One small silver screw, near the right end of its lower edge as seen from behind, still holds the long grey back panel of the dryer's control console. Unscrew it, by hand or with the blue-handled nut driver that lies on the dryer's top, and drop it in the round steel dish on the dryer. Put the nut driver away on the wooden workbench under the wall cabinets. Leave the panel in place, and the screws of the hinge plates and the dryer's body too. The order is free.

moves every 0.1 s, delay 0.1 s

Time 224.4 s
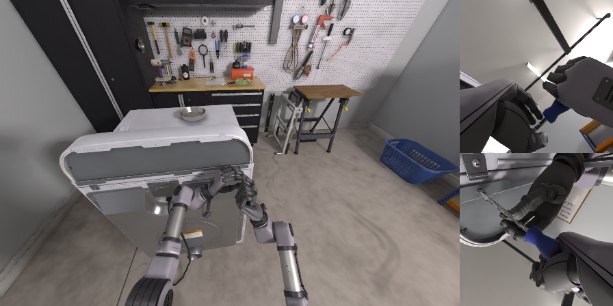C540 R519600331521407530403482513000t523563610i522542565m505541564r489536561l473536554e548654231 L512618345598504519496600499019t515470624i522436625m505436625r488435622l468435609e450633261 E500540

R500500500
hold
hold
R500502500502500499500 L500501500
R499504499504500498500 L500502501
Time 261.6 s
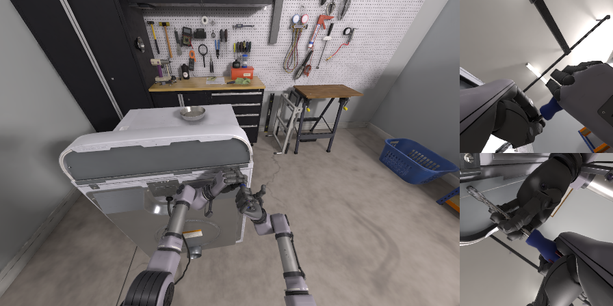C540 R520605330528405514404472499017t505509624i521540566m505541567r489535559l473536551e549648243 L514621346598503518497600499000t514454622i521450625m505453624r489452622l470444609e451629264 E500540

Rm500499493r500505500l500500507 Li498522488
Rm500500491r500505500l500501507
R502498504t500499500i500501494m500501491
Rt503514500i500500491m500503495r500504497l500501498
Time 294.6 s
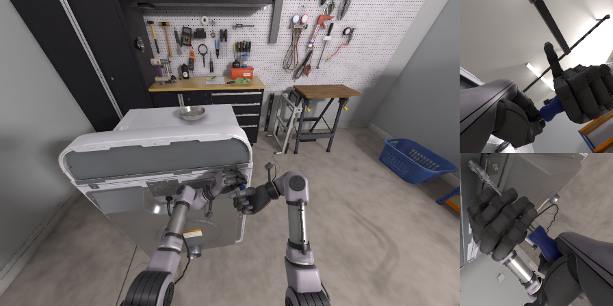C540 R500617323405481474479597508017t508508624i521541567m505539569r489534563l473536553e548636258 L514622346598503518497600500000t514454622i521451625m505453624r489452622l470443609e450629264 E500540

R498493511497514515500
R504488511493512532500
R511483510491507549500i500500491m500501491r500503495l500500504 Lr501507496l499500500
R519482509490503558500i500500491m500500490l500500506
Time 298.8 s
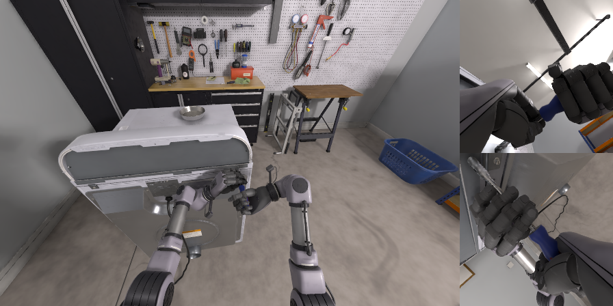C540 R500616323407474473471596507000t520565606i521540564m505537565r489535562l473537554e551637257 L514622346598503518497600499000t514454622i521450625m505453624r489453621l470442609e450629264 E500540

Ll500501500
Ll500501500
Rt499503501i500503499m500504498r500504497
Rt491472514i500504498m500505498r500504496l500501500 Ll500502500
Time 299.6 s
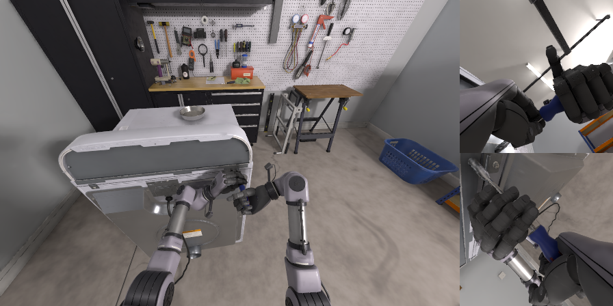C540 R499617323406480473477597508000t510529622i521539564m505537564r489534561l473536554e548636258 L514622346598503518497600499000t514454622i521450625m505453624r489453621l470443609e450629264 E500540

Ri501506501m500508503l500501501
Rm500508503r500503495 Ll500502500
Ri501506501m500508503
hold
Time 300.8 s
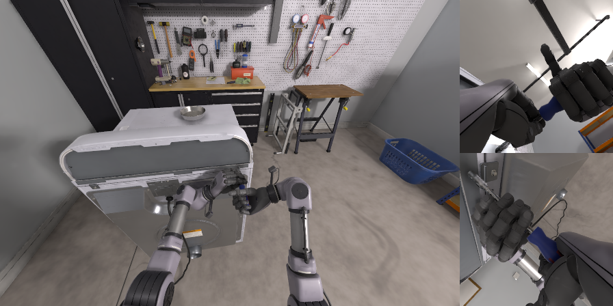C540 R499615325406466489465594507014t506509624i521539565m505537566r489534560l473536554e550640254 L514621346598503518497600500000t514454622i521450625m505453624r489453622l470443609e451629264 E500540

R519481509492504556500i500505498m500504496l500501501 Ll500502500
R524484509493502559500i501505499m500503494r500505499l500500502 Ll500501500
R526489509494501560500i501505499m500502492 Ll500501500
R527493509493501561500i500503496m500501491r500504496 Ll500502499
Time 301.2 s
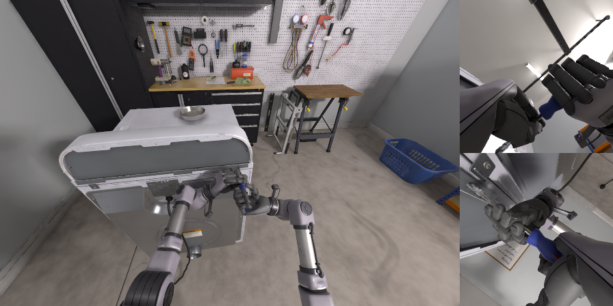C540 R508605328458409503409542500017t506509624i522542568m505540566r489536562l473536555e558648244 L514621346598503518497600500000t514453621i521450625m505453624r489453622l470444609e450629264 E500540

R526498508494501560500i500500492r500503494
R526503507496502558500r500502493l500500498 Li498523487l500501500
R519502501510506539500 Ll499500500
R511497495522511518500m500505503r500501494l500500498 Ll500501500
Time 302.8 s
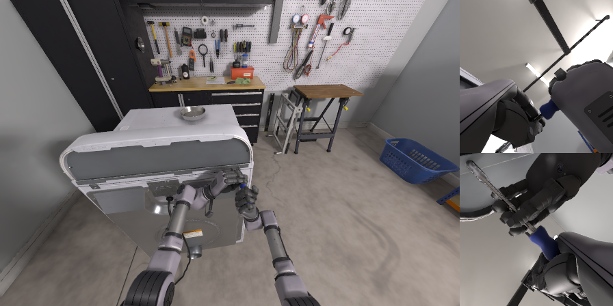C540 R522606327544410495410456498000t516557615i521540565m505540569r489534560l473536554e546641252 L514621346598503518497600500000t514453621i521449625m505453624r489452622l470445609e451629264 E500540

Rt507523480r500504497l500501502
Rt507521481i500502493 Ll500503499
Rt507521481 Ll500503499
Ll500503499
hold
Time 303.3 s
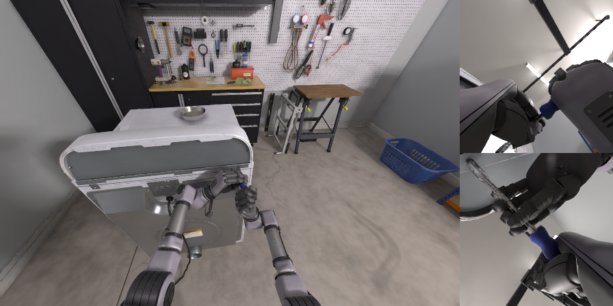C540 R522606326544410494410456498000t518563609i522541565m505541569r489535561l473536556e546640253 L514621346598503518497600500000t514453621i521449625m505453624r489452622l470445609e451629264 E500540

R505495502505506496500
R497493501508506479500
R488492500511506461500
R484494500513505451500
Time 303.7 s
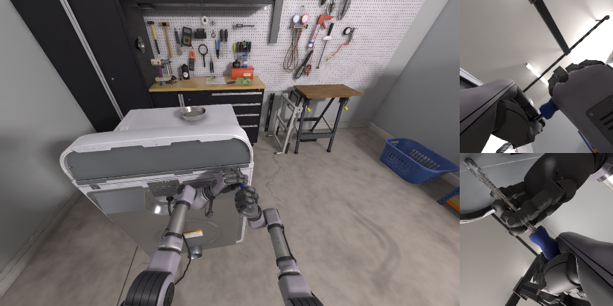C540 R519605326527404491404474496000t518563609i521540565m505541569r489535561l473536556e548641252 L514621346598503518497600500000t514453622i521450625m505453624r489452622l470445609e451629264 E500540

R483497500513504449500
R482501500513504448500
R482506501514505446500
R484510501514505445500 Li498522488l500502499
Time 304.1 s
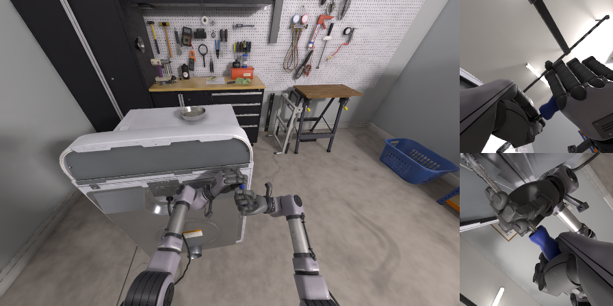C540 R508606324462410479409540495000t518562609i521539564m505538568r489533560l473536556e557642252 L514621346598503518497600500000t514454622i521450625m505453624r489452622l470445609e451629264 E500540

R485513502514504445500
R488516503515503446500
R491516503515502449500 Ll500501500
R492511503511500466500t507521481i500504499l500499496 Ll500501500
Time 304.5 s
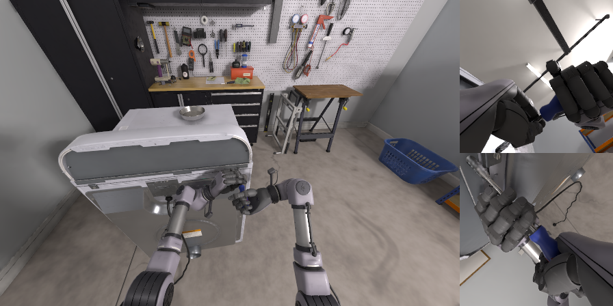C540 R500614323412460473458591504000t519563608i521540564m505538566r489535562l473537556e555639256 L514622346598503519497600500000t514454622i521450625m505454624r489453622l470444609e450630264 E500540

Rr500503494l500499495
R498501503t506520481r500502493l500500495
Rt506520481i500504498l500501496
R497501503505496497500t500503501m500504498
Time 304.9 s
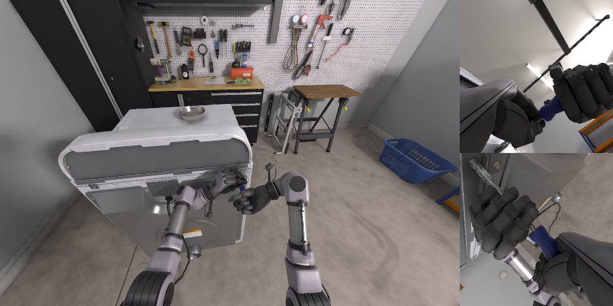C540 R499617323406479474476597508000t519564606i521540564m505537565r489534561l473536553e549636257 L514622346598503518497600500000t514454622i521450625m505454624r489453622l470443609e450629264 E500540

Rt492471515l500501499
R497500503t492468515i500504497l500500501
Rt492466511i500504497r500504496l500500503
Rt493469505i500505499m500507502r500504497l500501504
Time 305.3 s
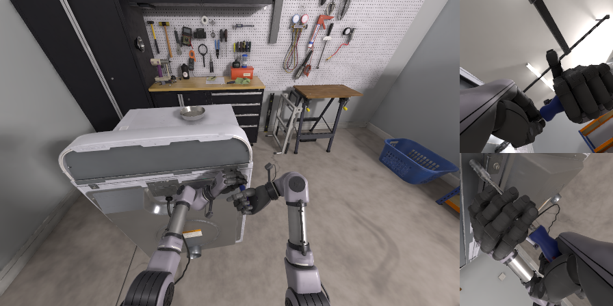C540 R499617323405480474477597509000t512537621i521539564m505536564r489534560l473536553e548636257 L514622346598503518497600500000t514454622i521450625m505454624r489453622l470443609e451629264 E500540

Rt495476502i501505500m500508503r500504498l500501504
Rt497485500i501506501m500508503r500505498l500502503
Rm500508503l500502501
Rl500501498
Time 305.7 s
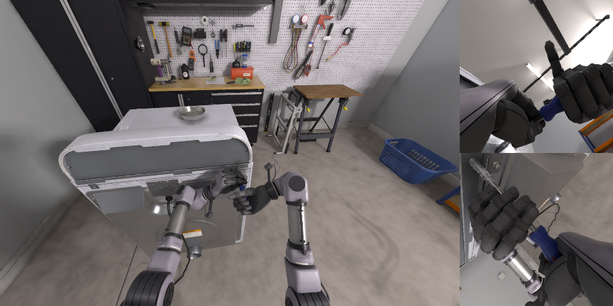C540 R499617323406480473477597508014t506510624i521539565m505537566r489535562l473537557e548636258 L514622346598503518497600500000t514454622i521450625m505454624r489453622l470443609e450629264 E500540

hold
hold
R498497508501507504500
R500493512497516513500
R505488512494514530500
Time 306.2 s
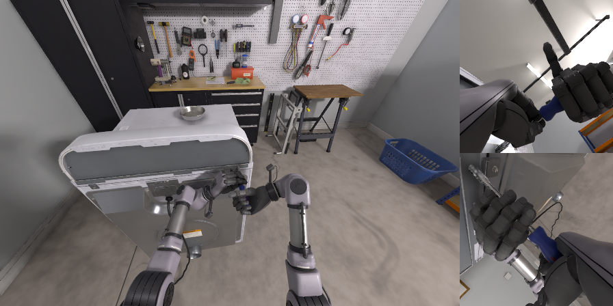C540 R499616324405474482472596508016t506508624i521540567m505538567r489535562l473537555e549638256 L514621346598503518497600500000t514454622i521450625m505454624r489453622l470443609e451629264 E500540

R511483510491509547500
R519482509491504557500i500501493m500502493r500503495l500499499
R522485509493501558500i500500492m500500491r500503494l500498498 Li498522488
R525490509493500559500i500500492m500501491r500502493l500498497
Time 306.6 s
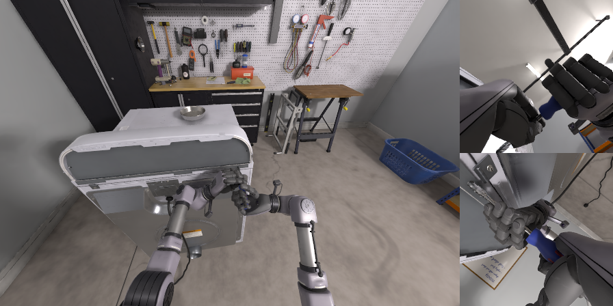C540 R505607327441420500420559502018t506508624i522542568m505540567r489535561l473536555e557647245 L514621346598503518497600500000t514453621i521450625m505453624r489453622l470444609e450629264 E500540

R526493508493500560500i500500492m500501491l500498498
R526498508493501561500i500500491m500501491l500500499
R526503507496502558500r500504498l500501501 Li498523487l500501500
R519502501510506538500
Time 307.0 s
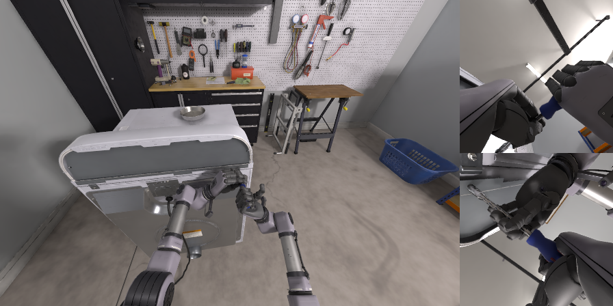C540 R519604329519403513402480499015t506508624i521540565m505537562r489534558l473535553e552649242 L514621346598503518497600500000t514453621i521450625m505453624r489453622l470444609e451629264 E500540

R511497495523511517500i500502498m500504502r500503500l500501501 Ll500502500
R507496496520511506500i500504497m500507504r500505500l500502501
Rm500507503r500505499l499503501 Ll500503499
Rm500508503l499503499
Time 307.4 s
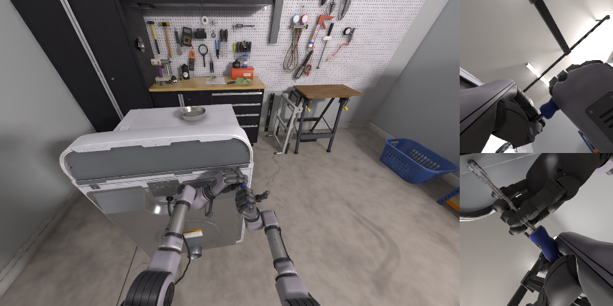C540 R522606326543410494410457498016t506508624i522541567m505537564r489536563l473536556e546641252 L514621346598503518497600500000t514453621i521449625m505453624r489452622l470445609e451629264 E500540

Ri500501493m500508503r500502494l500502497
Ri500500492r500501491l500500496 Ll500501500
Rt503515500i500500491l500499495
R506495503t506532499m500506500r500501491l500498495
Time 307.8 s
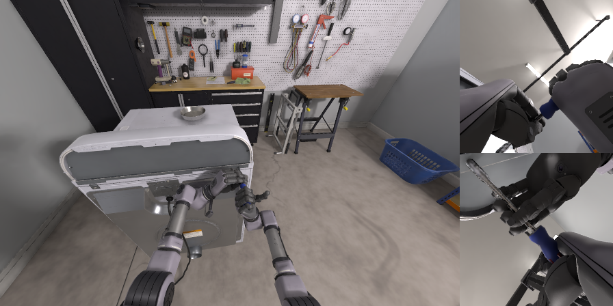C540 R522606326544410494410456498016t506509624i521541567m505538566r489536563l473538555e546641253 L514620346598503518497600500000t514453621i521449625m505453624r489452622l470445609e451629264 E500540

Rt507536497i500500491m500506500r500501491l501497495 Ll500502499
Rt508537490m500505499r500501491l501497497 Li498523488
Rt510537481m500502494r500502492l500498500
Rt509531479i500502493m500501491r500503494l500500502 Ll500501500
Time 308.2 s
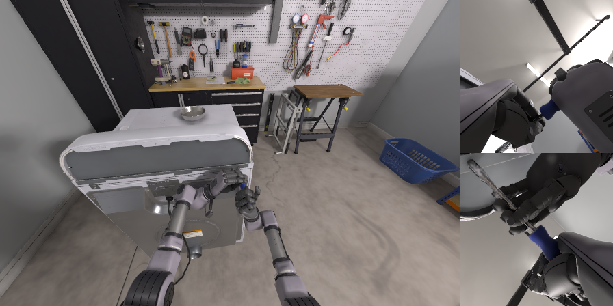C540 R522606326544410495410456499000t515552618i521539565m505540569r489534559l474534552e546641252 L514621346598503518497600500000t514453621i521449625m505453624r489452622l470445609e451629264 E500540

Rt508526479i500502494m500500490r500504496l499503504 Li498523487l500501500
Rt507523479i500502495r500504498l499505503
Rt507522480i500503495m500500490r500505499l499506502
Rt507522481r500505499l499505501
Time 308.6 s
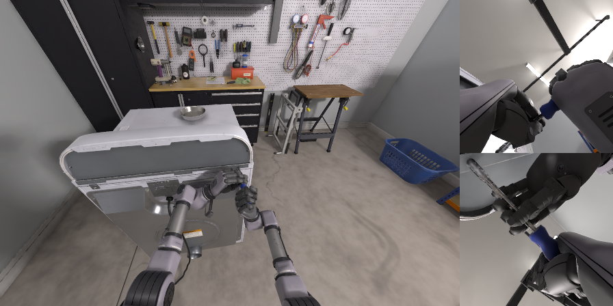C540 R522606326544410494410456498000t518562610i521540565m505539568r489534561l473537556e546641252 L514621346598503518497600500000t514453621i521449625m505453624r489452622l470445609e451629264 E500540

Ll500502500
hold
R504496503505506496500
R496494502507506479500 Ll500503499
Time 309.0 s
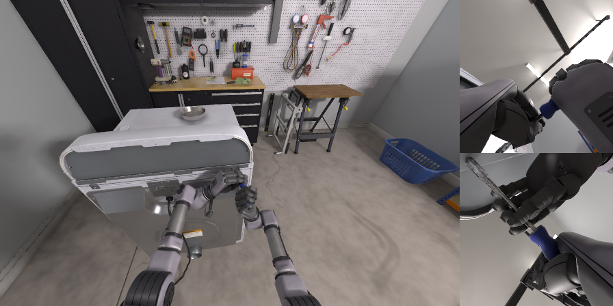C540 R522605326544410494410457497000t519563609i521540565m505539568r489535562l473539556e546640253 L514620346598503518497600500000t514453621i521449625m505453624r489452622l470445609e451629264 E500540

R488492501510506461500 Ll500503499
R484494500512506452500
R482498500513505449500
R481502501513505447500 Ll500502500
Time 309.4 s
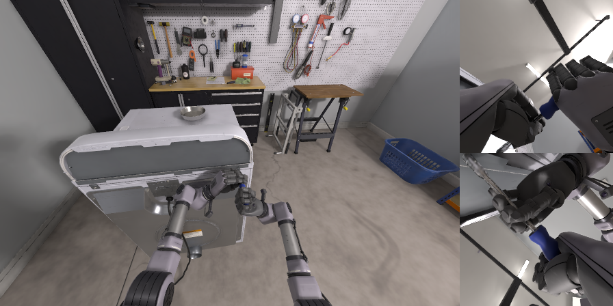C540 R513604325494401485400507495000t519562609i521540565m505537567r489534562l472540556e553642252 L514621346598503518497600500000t514453622i521450625m505453624r489452622l470445609e451629264 E500540

R482506502513505446500t506521481i500504497m500504496r500504496l501494498
R482510502513503447500m500505498r500502492l501494498 Ll500503499
R483514502513502448500t506520481m500506500r500501491l501494498 Li498522488l500504499
R485517503513501447500t506520481r500501491l501496496 Ll500504499
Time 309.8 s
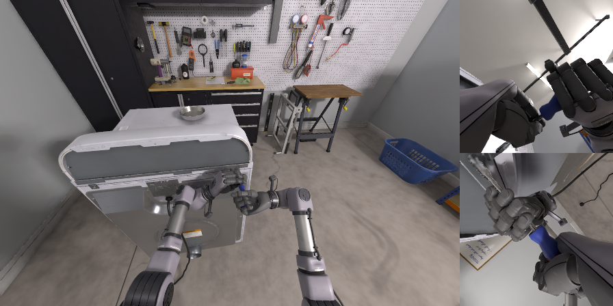C540 R503609323431432475430571501000t519564607i521540564m505537564r489535562l473535555e558641253 L514621346598503518497600500000t514454622i521450625m505453624r489452622l470445610e450630264 E500540

R488518504512500450500m500506501r500501491l500498496 Ll500503499
R493512504509499466500r500502491l499502496
R496504504506497485500
Rt506520481i500504498m500505498r500505498l499505503 Ll500503499
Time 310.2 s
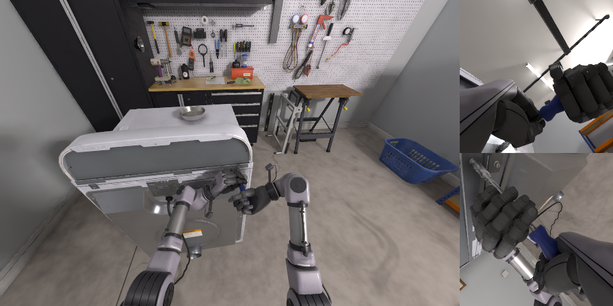C540 R499617323406478474475596509000t519564606i521539564m505537565r489534560l474534552e549637257 L514622346598503518497600500000t514454622i521450625m505454624r489453622l470444609e451629264 E500540

Rm500505499r500505499l499505503 Ll500503499
Rt500503501m500506500l499505503 Ll500503499
Rt492472515i500504497l499504503
Rt491469515r500504496l500501503
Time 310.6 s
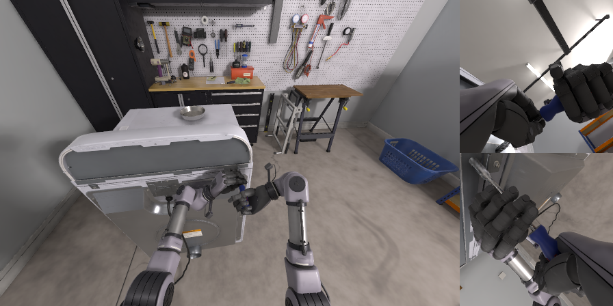C540 R499617323406479473477597508000t518561609i521540564m505537565r489535562l473539555e548636258 L514622346598503518497600500000t514454622i521450625m505454624r489453622l470444609e450629264 E500540

Rt491466512i500503497m500506501r500503495l501497502 Ll500502499
Rt493468505m500507502l501495499
Rt495475501i500504498r500503494l501494498
Rt497484500i500505500m500508503l501496496 Ll500501500
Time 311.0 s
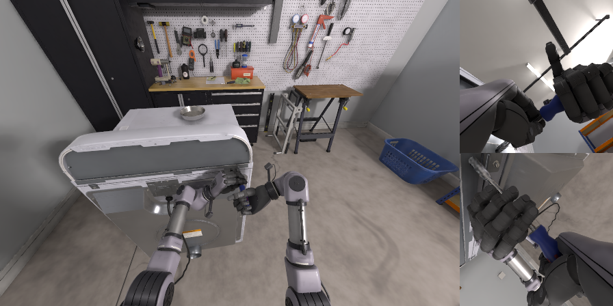C540 R499617323406480473477597508004t508519624i521538564m505537565r489534561l473535556e548636258 L514622346598503518497600500000t514454622i521450625m505454624r489453622l470443609e450629264 E500540

Ri501506500l500498495 Ll500501500
Ri501506501l499502495
hold
hold
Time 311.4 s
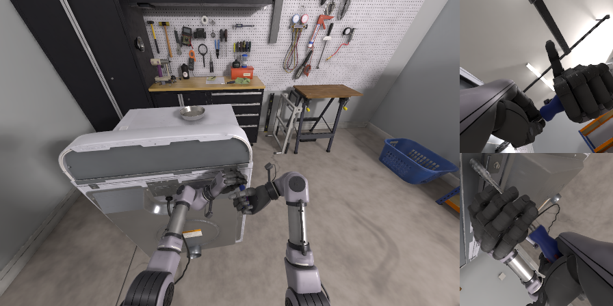C540 R499617323406480474477597509015t506508624i521540567m505537566r489534561l474534552e548636258 L514622346598503518497600500000t514454622i521450625m505454624r489453622l470443609e450629264 E500540

R498497508501506505500i500502494m500504497r500504498l500502504
R500493512497515514500i500500491l500503505
R505488513493514531500r500505499
R511482511491508548500m500506500l499503503
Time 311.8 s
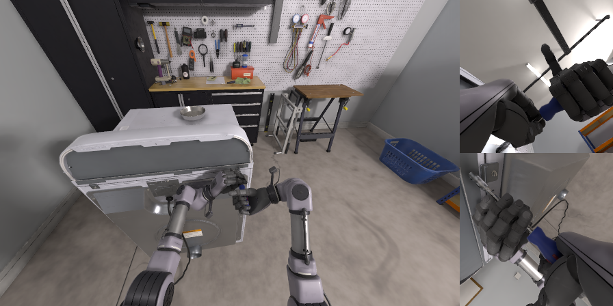C540 R499614325407466489465593508016t506508624i521541568m505537564r489534560l473537556e550640254 L514621346598503518497600500000t514454622i521450625m505454624r489452622l470443609e451629264 E500540

R520482510491503557500i500500491m500507501r500505499l500502501 Li498522488
R524484509493501559500i500501491m500507501l500500499
R526488509493501560500 Ll500501500
R526492509494501560500
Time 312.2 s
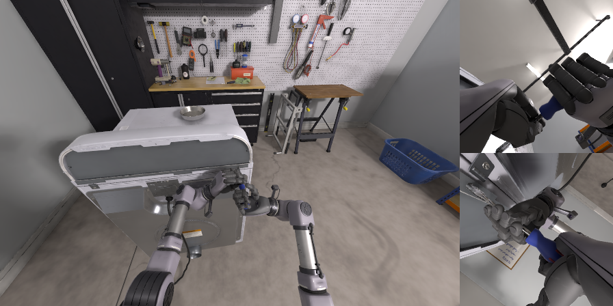C540 R508605327459409504409541500017t506508624i521540566m505541568r489536563l473538557e558648244 L514621346598503518497600500000t514453621i521450625m505453624r489452622l470444609e450629264 E500540

R527498509494501560500
R527502508497502557500i500504499m500497493r500502493l500498497 Li498523487l500501500
R521502502510506538500i501505500m500497492r500501491l501497496
R511497496523512517500i501505500l500497495 Ll500502499
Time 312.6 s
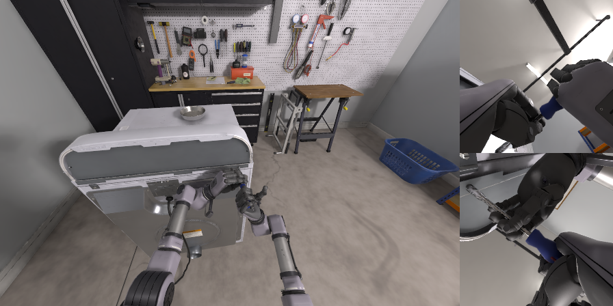C540 R521605329535407513407464499017t506508624i521540566m505541568r489536563l473536555e549648243 L514621346598503518497600499000t514453621i521449625m505453624r489452622l470444609e451629264 E500540

R507495497520511506500i500504497r500501491l500499496
R506495501511507502500i500502495m500501494r500503493l500501498
Ri500501493r500503495l499503500
R506494503 Ll499500500
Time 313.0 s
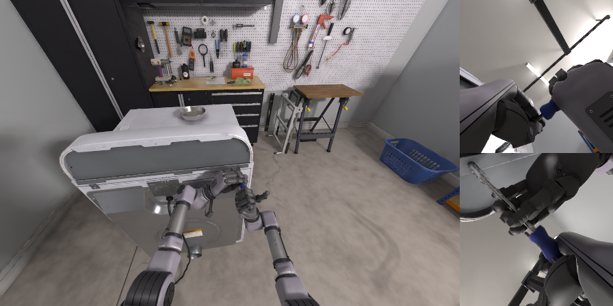C540 R522606326543410496410457499017t506508624i522541567m505539568r489534559l473535552e546641252 L514621346598503518497600499000t514453621i521450625m505453624r489452622l470444609e451629264 E500540

Rt500499500i500502497m500503495r500505500l500502503
Rt503514500i500503495m500502494r499506501l500502505
Rt506530500i500502495m500502493r499506501l500502505
Rt508537496i500501493m500501490
